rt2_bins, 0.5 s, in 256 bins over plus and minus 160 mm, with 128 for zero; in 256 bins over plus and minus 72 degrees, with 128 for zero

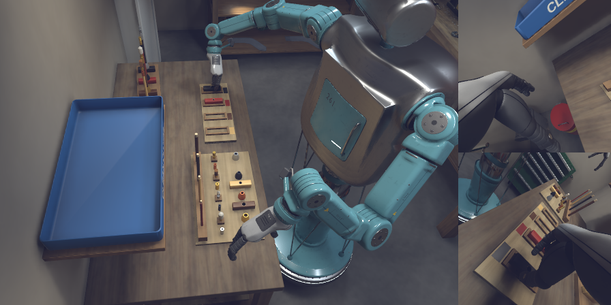R 267 -597 57, 9 -7 -99, 31 95 -4, 23, tips 16 20 125, 16 75 125, 7 42 70. L 537 247 293, 0 0 -100, -100 0 0, 96, tips 15 12 123, 21 -106 124, 4 -106 125. Base. Camera 782 552 1104, -30 -56 -77, -90 43 4

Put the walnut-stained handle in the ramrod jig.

0 146 205 149 129 130 128 192 128 128 128 128 128 128 127 129 130 128 128 128 128 128 128 0 128 128 128 128 128 128 128 128 128 128 128 128
